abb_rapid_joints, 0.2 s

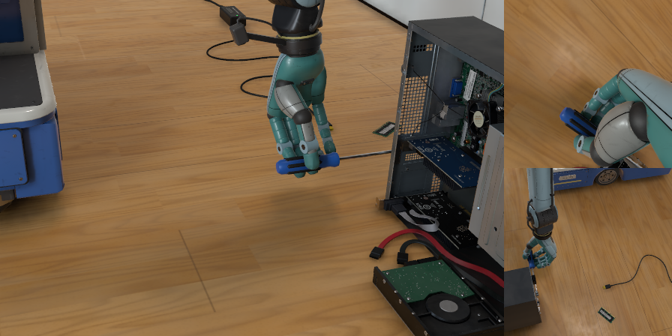R joints -78 96 -2 73 -29 8 -77, 442 617 92, 67 11 -73, -74 0 -67, 18, tips 18 38 147, 25 74 149, 4 75 148, -14 73 144, -32 73 130. Camera 1283 237 573, -83 29 -47, 32 95 3
MoveAbsJ [-78.1,95.9,-1.8,72.8,-29.4,8.1,-76.7], vmax, fine, tool0;
g_MoveTo 18.3;
Set_thumb [18.0,38.4,147.3];
Set_index [25.2,74.0,148.9];
Set_middle [4.1,75.0,148.3];
Set_ring [-14.3,73.1,144.1];
Set_little [-32.4,72.7,129.9];

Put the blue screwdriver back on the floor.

MoveAbsJ [-81.0,89.4,14.2,62.3,-59.6,13.0,-44.6], vmax, fine, tool0;
g_MoveTo 3.7;
Set_thumb [16.6,54.5,142.3];
Set_index [24.2,63.0,145.2];
Set_middle [4.3,70.2,146.5];
Set_ring [-14.3,69.7,143.7];
Set_little [-32.3,72.7,130.0];
